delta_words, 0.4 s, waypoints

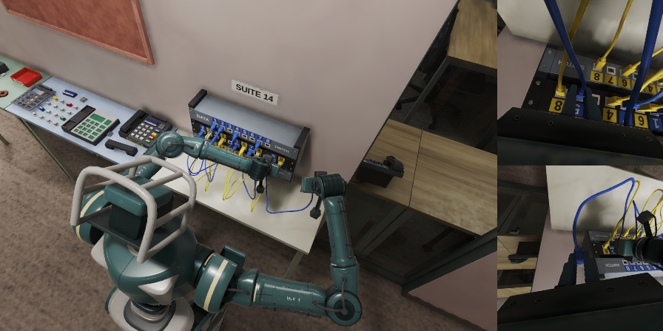R 251 820 514, 3 85 53, -100 0 5, 14. L 130 954 701, 31 70 64, -90 0 44, 14. Base. Camera 1929, 3 81 59, 100 -4 0

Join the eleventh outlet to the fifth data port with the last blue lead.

R down 1 tipaway 0 close 14 L right 3 down 2 away 7 tipaway 0 close 14 B500500500
